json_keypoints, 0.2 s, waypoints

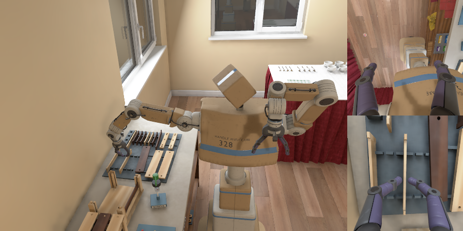R -106 -730 77, -26 8 -96, 7 100 6, 12, tips 0 -15 146, 0 14 146. L 251 132 438, 0 0 -100, 0 -100 0, 126, tips 0 75 146, 0 -74 147. Base. Camera 1357 -79 1271, -85 -17 -50, -16 98 -6
{"right": {"points": [-75.3, -739.1, 192.9, -107.2, -746.0, 76.3, -105.0, -713.7, 78.3], "thumb": [0.0, -15.1, 146.2], "index": [0.0, 13.9, 146.3]}, "left": {"points": [251.2, 131.8, 558.4, 251.0, 58.8, 438.4, 250.9, 204.9, 438.5], "thumb": [0.0, 74.6, 146.0], "index": [0.0, -74.0, 146.6]}, "base": [0.0, 0.0, 0.000]}

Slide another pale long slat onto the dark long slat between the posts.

{"right": {"points": [-75.2, -737.6, 179.8, -107.3, -744.3, 63.3, -105.2, -711.6, 65.4], "thumb": [0.0, -15.3, 146.3], "index": [0.0, 14.3, 146.4]}, "left": {"points": [251.4, 132.0, 558.4, 251.2, 59.0, 438.3, 251.1, 205.1, 438.4]}, "base": [-0.2, 0.0, 0.000]}
